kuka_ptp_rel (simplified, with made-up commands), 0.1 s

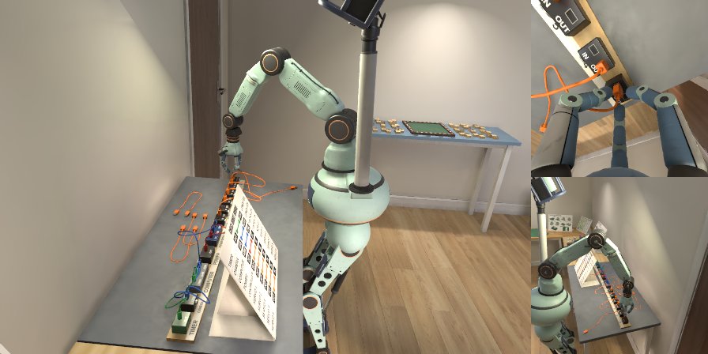R joints 23 44 101 4 30 34, 461 -201 88, 0 0 -100, 50 -87 0, 24, tips 0 -20 146, 17 10 147, -17 10 146. Torso joints 313. Base. Camera 184 1525 843, 6 -91 -41, -100 -9 4

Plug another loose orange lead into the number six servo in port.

GRIP(14.5)
